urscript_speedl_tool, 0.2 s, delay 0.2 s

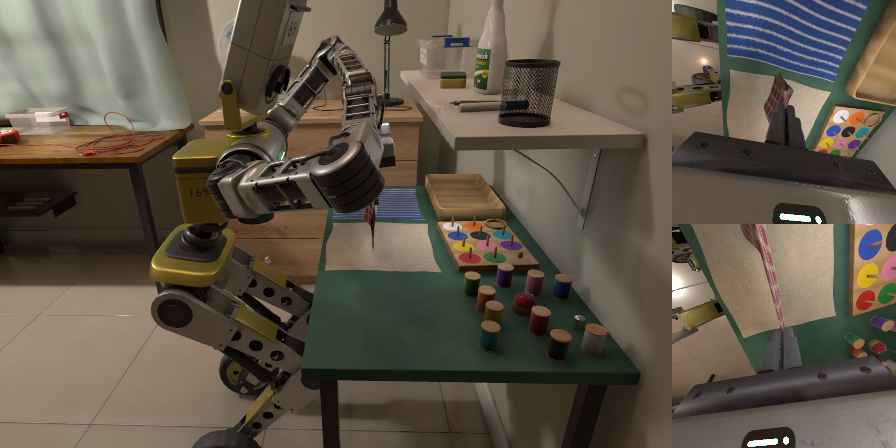R 69 345 874, 12 99 -1, 99 -12 -6, 2. L 81 344 1064, 13 99 -1, 99 -13 -5, 2. Base. Camera 1212, -1 42 91, 100 3 0

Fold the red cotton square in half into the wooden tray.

speedl(in_tool([0.193, 0.048, -0.009, -0.29, 0.02, 0.01]), a=5) # right
rq_move(254) # right
speedl(in_tool([0.190, 0.045, -0.008, -0.28, 0.02, 0.01]), a=5) # left
rq_move(253) # left
set_base([0.000, 0.000, 0.00])
